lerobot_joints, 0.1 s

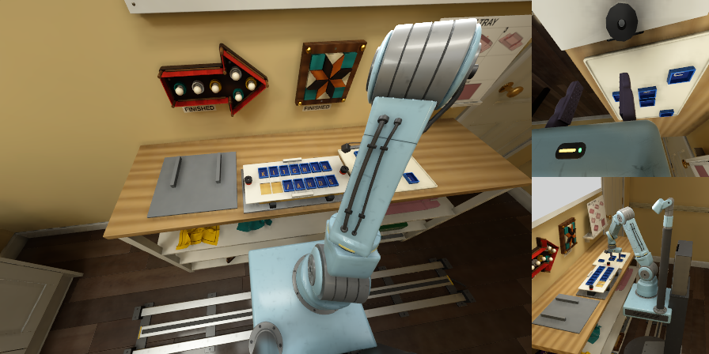R joints 12 23 -30 119 4 49 24, 396 -247 98, -1 0 -100, 100 0 -1, 57. Torso joints 495. Base. Camera 13 175 614, 59 -8 -80, -13 -99 0
{"j1.pos": 12.0, "j2.pos": 23.2, "j3.pos": -30.2, "j4.pos": 119.0, "j5.pos": 4.0, "j6.pos": 49.0, "j7.pos": 24.4, "grip.pos": 80, "t1.pos": 495.2, "forward.pos": 0.0, "left.pos": 0.0, "turn_left.pos": 0.0}

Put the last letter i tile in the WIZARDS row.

{"j1.pos": 20.4, "j2.pos": 28.2, "j3.pos": -29.0, "j4.pos": 112.1, "j5.pos": 5.0, "j6.pos": 51.6, "j7.pos": 16.6, "grip.pos": 80, "t1.pos": 495.2, "forward.pos": 0.0, "left.pos": -0.2, "turn_left.pos": 0.0}
